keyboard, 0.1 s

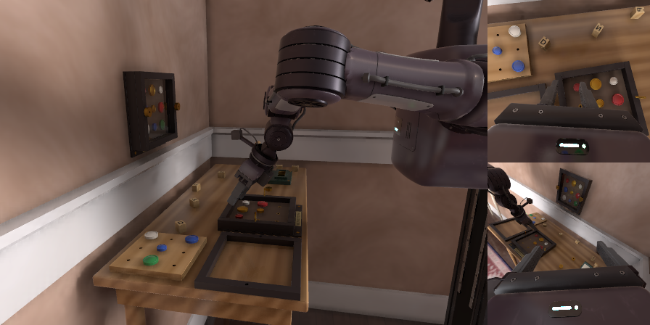R 235 33 1128, -87 36 -34, -45 -31 84, 110. L -18 293 791, -48 84 23, 42 0 91, 41. Base. Camera 383, 0 25 97, 100 0 0

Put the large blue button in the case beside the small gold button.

L> a17 s17 q1
